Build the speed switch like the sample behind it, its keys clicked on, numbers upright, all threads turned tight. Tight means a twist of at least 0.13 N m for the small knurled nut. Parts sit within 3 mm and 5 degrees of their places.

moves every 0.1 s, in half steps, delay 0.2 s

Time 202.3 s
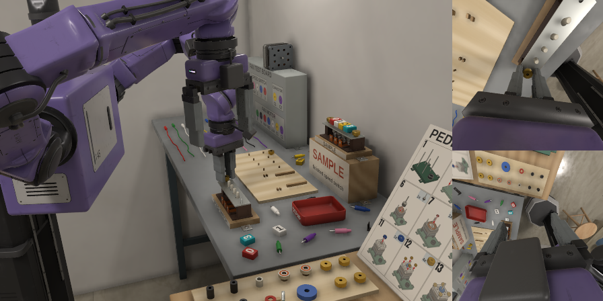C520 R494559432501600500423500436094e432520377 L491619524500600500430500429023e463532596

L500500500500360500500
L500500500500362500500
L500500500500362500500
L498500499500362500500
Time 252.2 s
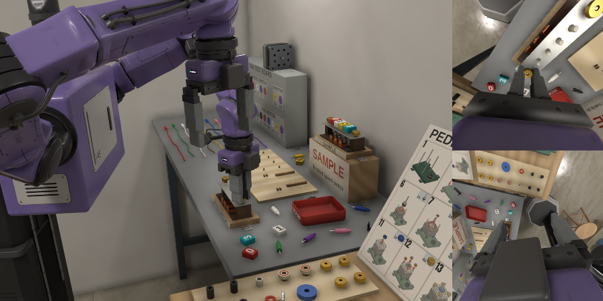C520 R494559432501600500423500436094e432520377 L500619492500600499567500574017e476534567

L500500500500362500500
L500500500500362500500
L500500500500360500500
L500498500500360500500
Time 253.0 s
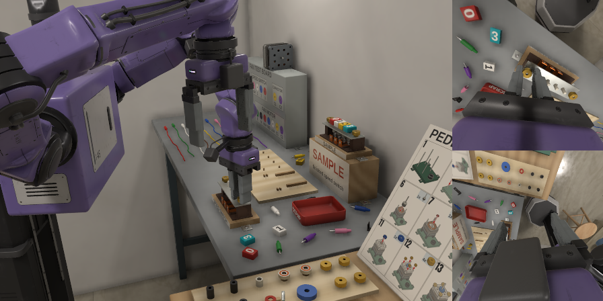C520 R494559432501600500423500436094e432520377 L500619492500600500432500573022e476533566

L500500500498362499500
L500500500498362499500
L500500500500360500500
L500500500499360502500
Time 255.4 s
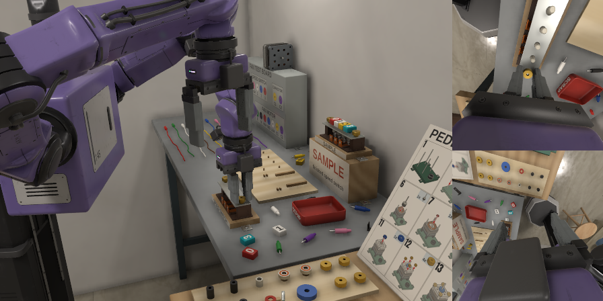C520 R494559432501600500423500436094e432520377 L500620492500600500592500540022e475531565

L500500500500630500500e499500502
L500500500500638500500
L498500499500638500500
L498500501500638500500
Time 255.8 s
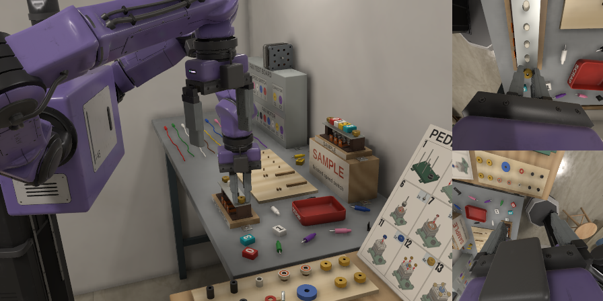C520 R494559432501600500423500436094e432520377 L500620492500600500600500509019e475531565

L498500501500638500500
L498500501500640500500
L498500501500640500500
L498500501500640500500
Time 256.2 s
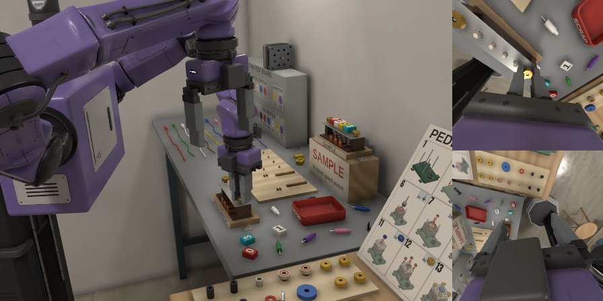C520 R494559432501600500423500436094e432520377 L500620492500600500566500425019e475531566

L498500501500638500500
L498500501500638500500e498496499
L498500501500638500500
L498500501500640500500
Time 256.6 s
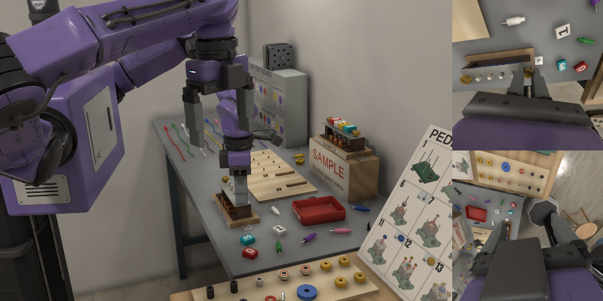C520 R494559432501600500423500436094e432520377 L501620492500600500489500401019e476532566

L497500503500640500500
L497500503500640500500
L497500503500638500500
L499500504500638500500
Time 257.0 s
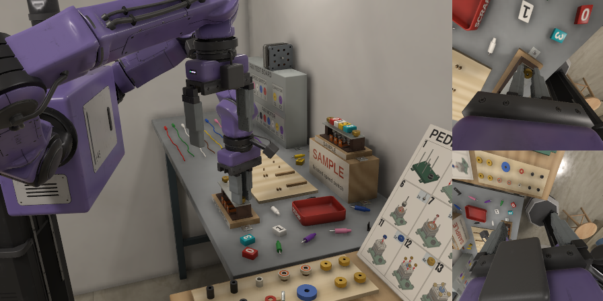C520 R494559432501600500423500436094e432521377 L500620492500600500419500442019e476532566

L499500504501638498500
L499500504501638498500
L499500504501638498500
L499500504500640500500
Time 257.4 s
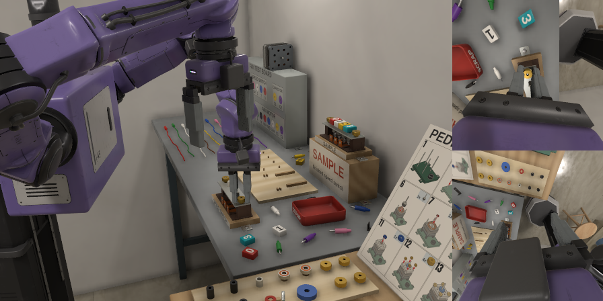C520 R494559432501600500423500436094e432520377 L500620492500600500402500521019e476533566

L499500502502640501500
L499500502500640500500e499494496
L499500502501638498500
L499500502500638500500
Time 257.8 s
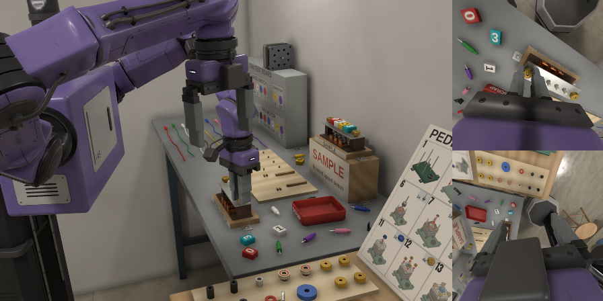C520 R494559432501600500423500436094e432520377 L500620492500600499442501581019e476534567

L499500502501638498500
L499500502500632500500
L499500502500592500500
L499500502502548501500
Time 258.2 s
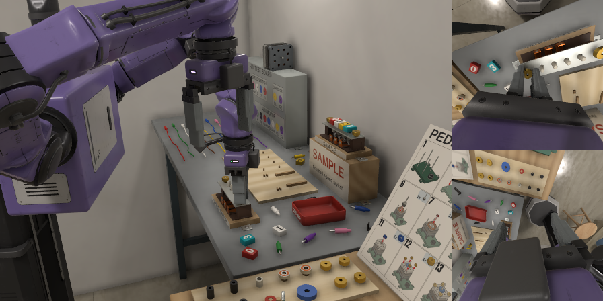C520 R494559432501600500423500436094e432520377 L500620492500600499531500595019e476533566

hold
hold
hold
L499500502500454500510
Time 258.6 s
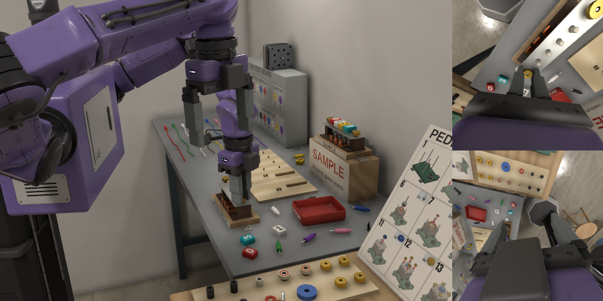C520 R494559432501600500423500436094e432520377 L500620492500600500566500575019e476533566

L499500502500408500504
L500498500500370500500
L500498500500362500500
L500498500500360500500
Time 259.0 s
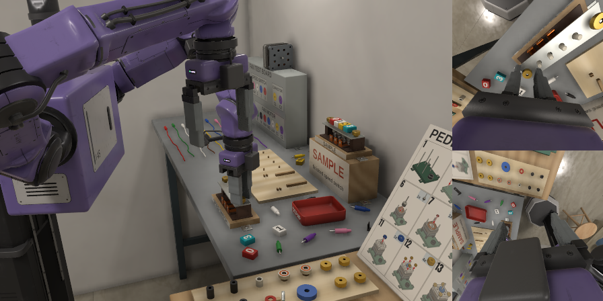C520 R494559432501600500423500436094e432520377 L500620492500600500556500583028e476533567

L500500500500362500500e497494497
L500500500500362500500
L500500500500362500500
L500500500500360500500
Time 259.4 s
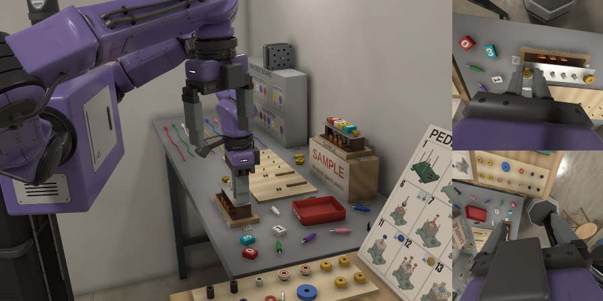C520 R494559432501600500423500436094e432520377 L500620492500600500468500595022e476533567

L500500500500360500500
L500500500500362500500
L500498500500362500500
L500500500500362500500
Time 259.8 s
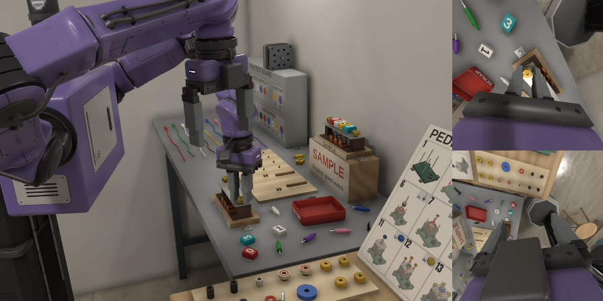C520 R494559432501600500423500436094e432521377 L500620492500600500413500549022e476533566

L500500500500360500500
L500500500500360500500e499494498
L500500500500360500500
L500500500500362500500
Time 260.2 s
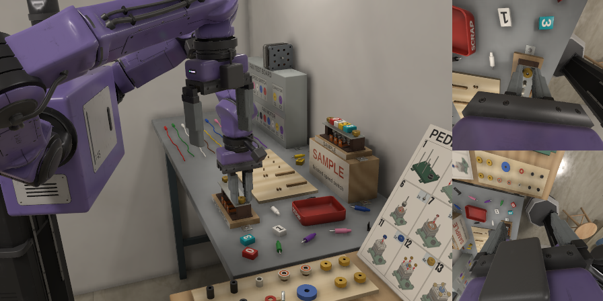C520 R494559432501600500423500436094e432521377 L500620492500600500409500459022e476533566

L500500500500362500500
L499500502500362500500
L499500502500362500500
L498500499500360500500e497492497
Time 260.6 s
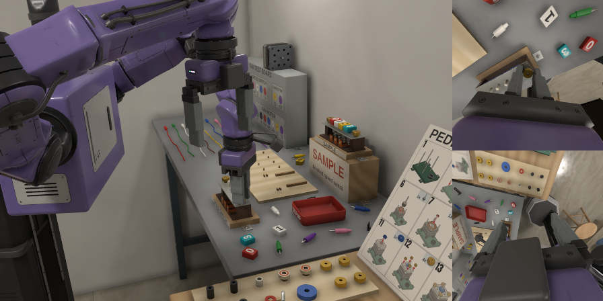C520 R494559432501600500423500436094e432520377 L500620492500600500470500405022e476532566

L498500499500360500500
L500498500500360500500
L500500500500362500500
L500500500500362500500
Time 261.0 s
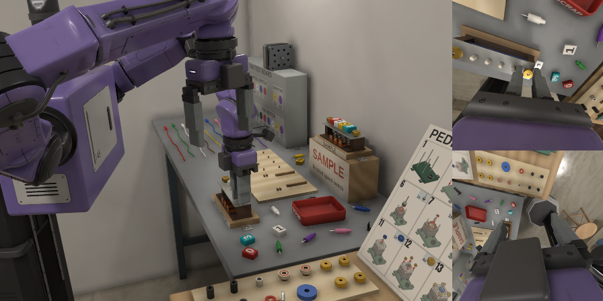C520 R494559432501600500423500436094e432520377 L500620492500600500551500414022e475531565

L500500500500362500500
L500500500500362500500
L500500500500368500500
L500500500500408500500
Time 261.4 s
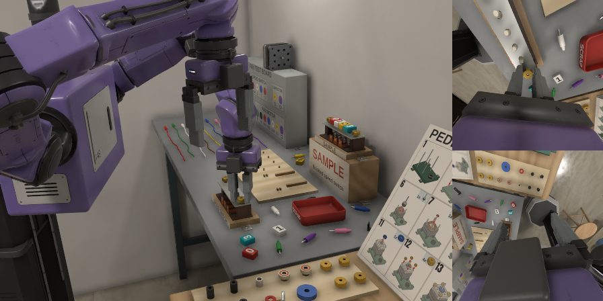C520 R494559432501600500423500436094e432520377 L500620492500600500598500479022e475531565

L500498500500452500500
hold
hold
hold
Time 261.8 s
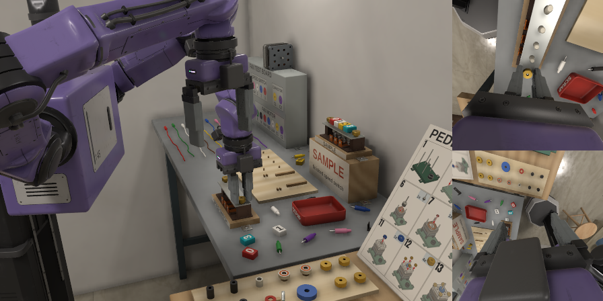C520 R494559432501600500423500436094e432520377 L500620492500600500593500538022e475531565

L498500499500546500486e498496499
L500500500500592500500
L499502502500630500500
L498502501500638500500
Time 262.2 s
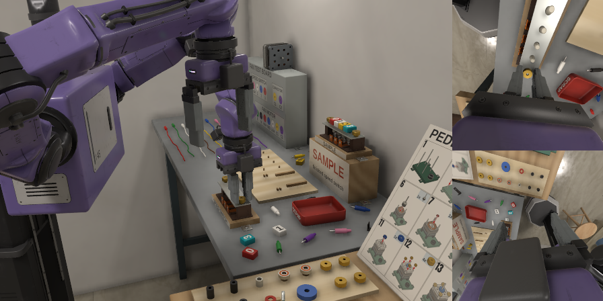C520 R494559432501600500423500436094e432520377 L500620492500600500592500540022e475531565

L498502501500640500500
L498502501500640500500
L498502501500638500500
L498500501500638500500
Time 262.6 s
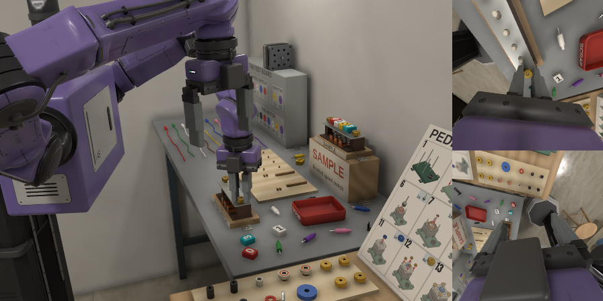C520 R494559432501600500423500436094e432520377 L500620492500600500591500458018e475531565

L498500501500638500500
L498500501500640500500
L498500501500640500500e499498498
L498500501500640500500
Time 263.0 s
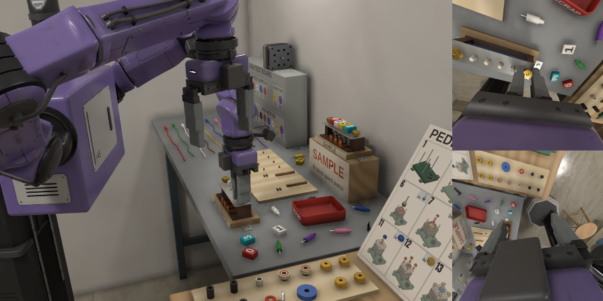C520 R494559432501600500423500436094e432520377 L500620492500600500530500405018e476532566

L498500501501638498500
L498500501501638498500
L498500501500638500500
L497500503502640501500
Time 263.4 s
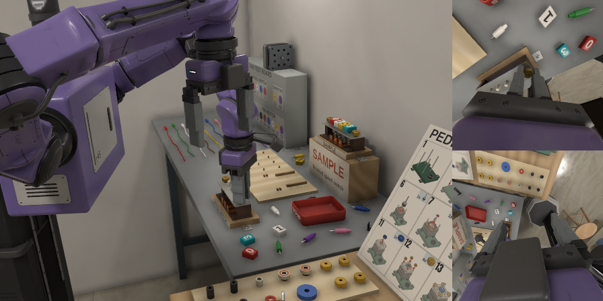C520 R494559432501600500423500436094e432521377 L500620492500600500449500414018e475532566

L497500503502640501500
L497500503500638500500
L497500503500638500500
L499500504500638500500
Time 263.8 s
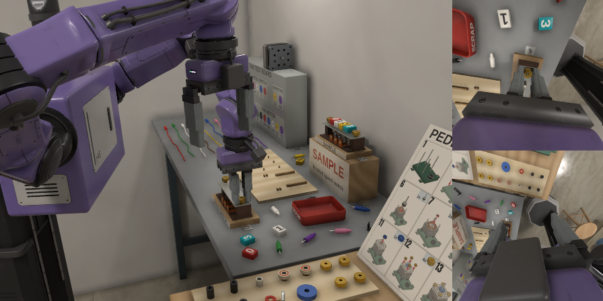C520 R494559432501600500423500436094e432521378 L500620492500600500402500480018e476533566

L499500504500640500500e499496498
L499500502501640498500
L499500502501640498500
L498500501501640498500
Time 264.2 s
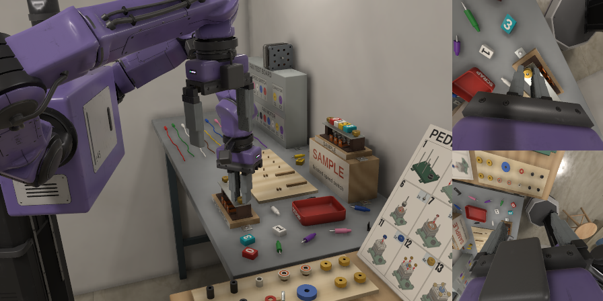C520 R494559432501600500423500436094e432521378 L500620492500600499419500559018e476533567

L498500501502640501500
L499500502502632501500
L499500502502594501500
L499500502500550500500
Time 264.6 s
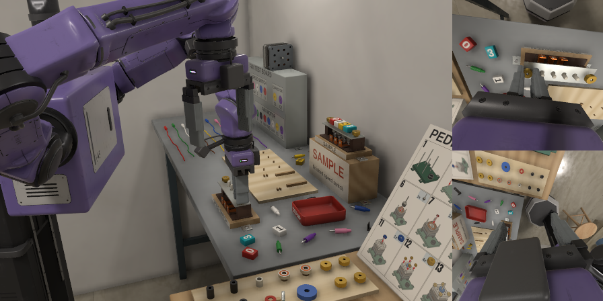C520 R494559432501600500423500436094e432521378 L500620492500600499489501599018e476533567

hold
hold
hold
L499500502500500500510
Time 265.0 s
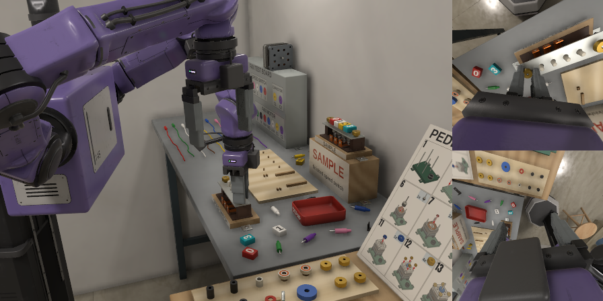C520 R494559432501600500423500436094e432521378 L500620492500600500530500595019e476533566

L499500502500500500505
hold
hold
L500498500
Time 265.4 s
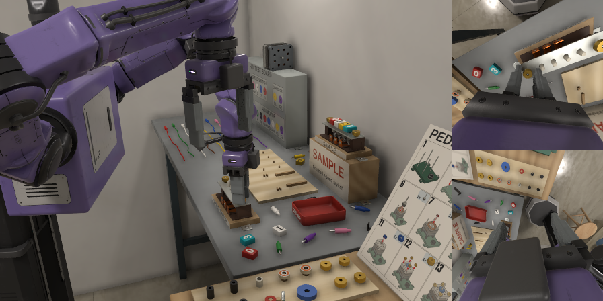C520 R494559432501600500423500436094e432521378 L500620492500600500530500595024e476533567

L501488498
L502476501500498500500
L508466515500486500500
L514464531500472500500
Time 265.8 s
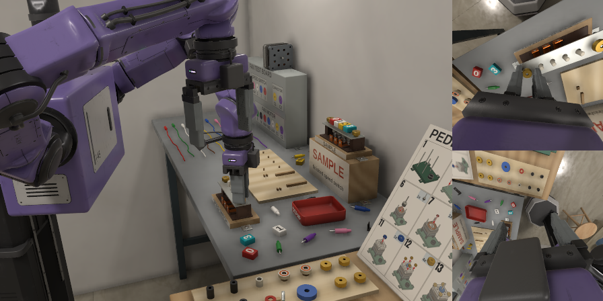C520 R494559432501600500423500436094e432521378 L500619492500600500530500595024e476533567

L521472543501460502500
L526480549501454502500
L528488549501452504500
L526494549499452502500
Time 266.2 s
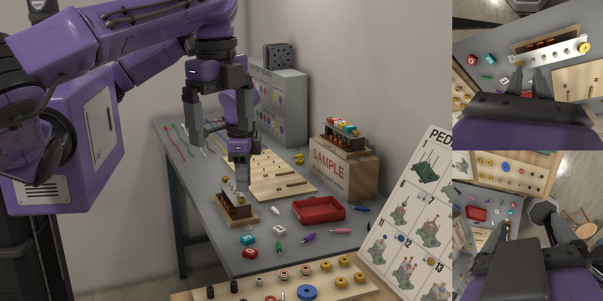C520 R493559432501600500423500436094e432521377 L503613497500600500514500599024e474530570

L526496549499452502500
L526498551499452502500
L526498551499452502500
L526498549499452502500
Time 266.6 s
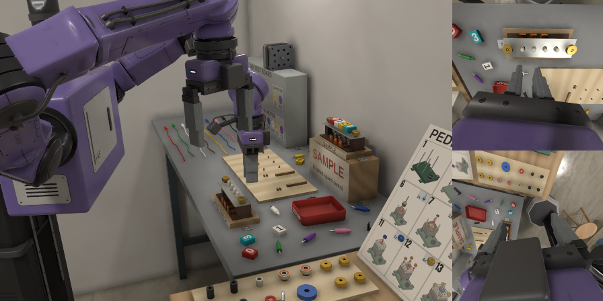C520 R494559432501600500423500436094e432521377 L507612505498600499488500599024e472530577

L526500549499452502500
L528500549499452502500e489498524
L528500549499452502500
L528500549499452502500
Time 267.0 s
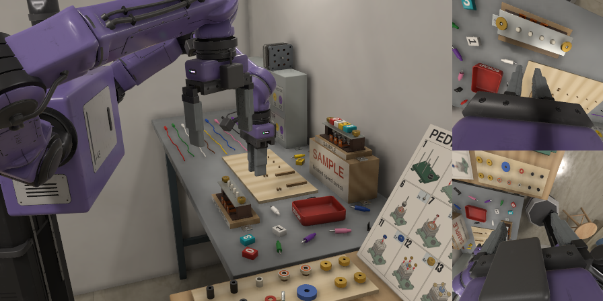C520 R494559432501600500423500436094e432521377 L512612515497600498457501590024e470531582

L526500549499452502500
L526500549499452502500
L528500549498452501500
L528500549498452501500
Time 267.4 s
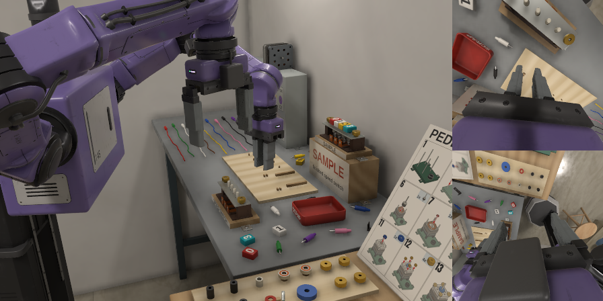C520 R494559432501600500423500436094e432520377 L517612523497600497432500574024e468531587

L528500549498452501500
L526500549499452502500
L528500549499452502500
L526500549498452501500
